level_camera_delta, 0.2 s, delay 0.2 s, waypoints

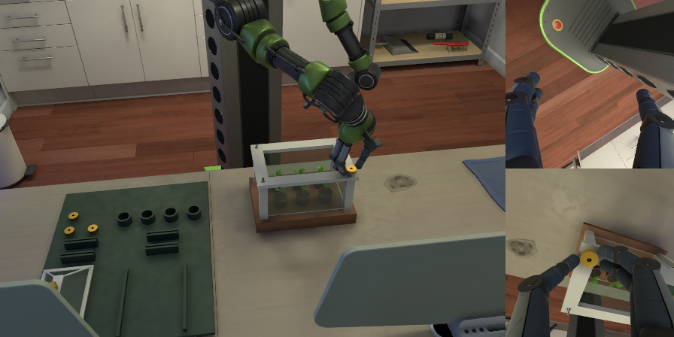R 221 710 875, 0 100 -1, -87 -1 -49, 26, tips 0 -23 145, 12 20 146, -12 20 146. L 241 936 1465, -31 94 14, -86 -34 38, 126, tips 0 75 145, 12 -74 147, -12 -74 147. Base. Camera 1640, -2 63 78, 100 3 0

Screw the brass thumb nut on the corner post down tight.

R501500500500387500503t500499500i500500500m500501500 L500500500500500499500 B500500500
